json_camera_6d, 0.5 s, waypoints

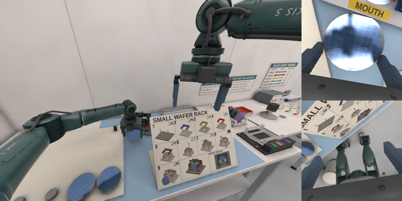R 136 11 306, 0 90 44, 98 9 -19, 110. L -110 213 617, 1 86 50, 100 4 -8, 98. Base. Camera 520, 0 -90 -44
{"right": {"position": [0.136, 0.011, 0.306], "rotation": [0.212, -0.426, 0.879, 0.977, 0.092, -0.191], "gripper": 0.110}, "left": {"position": [-0.110, 0.213, 0.617], "rotation": [0.089, -0.500, 0.861, 0.996, 0.037, -0.081], "gripper": 0.098}, "base": [0.000, 0.000, 0.000]}

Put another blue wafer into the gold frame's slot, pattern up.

{"right": {"position": [0.136, 0.011, 0.306], "rotation": [0.212, -0.426, 0.879, 0.977, 0.092, -0.191], "gripper": 0.110}, "left": {"position": [-0.096, 0.214, 0.634], "rotation": [0.171, -0.507, 0.845, 0.985, 0.076, -0.154], "gripper": 0.095}, "base": [0.000, 0.000, 0.000]}
